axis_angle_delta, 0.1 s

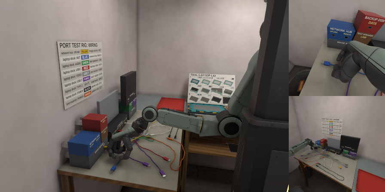R -38 607 27, -42 3 -91, 20 98 -6, 6, tips 23 38 129, 24 74 130, 8 53 89, -13 48 80. Base. Camera -743 310 545, 94 23 -27, 24 -97 1

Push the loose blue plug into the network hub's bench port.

position: -0.6 0.1 -0.7; rotation: -0.43 0.54 0.72 0.5; gripper: 0.6; thumb: 0.0 0.0 0.0; index: 0.0 0.0 0.0; middle: 0.0 0.0 0.1; ring: 0.0 0.0 0.0
